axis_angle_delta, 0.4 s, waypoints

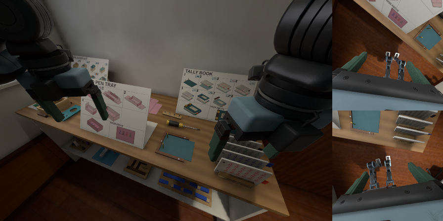R 326 -164 1075, 0 0 -100, 0 -100 0, 110. L 450 212 1082, 0 0 -100, 0 -100 0, 110. Base. Camera 214 -4 1282, 78 -4 -63, -5 -100 0

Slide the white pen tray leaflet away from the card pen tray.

right position: 0.0 -0.1 0.0
left position: 0.0 -0.1 0.0
base: 3.6 6.0 -3.2
